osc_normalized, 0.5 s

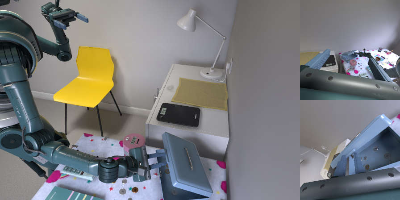R 441 -638 149, 96 -3 -26, -20 -73 -66, 22. L 334 -36 523, 37 -92 -16, -93 -36 -7, 110. Camera 140 -1072 757, 41 73 -55, 87 -49 0

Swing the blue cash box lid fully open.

[0.129, -0.061, 0.183, 0.504, -0.056, -0.276, 0.61, 0.000, 0.000, 0.000, 0.000, 0.000, 0.000, -1.00]
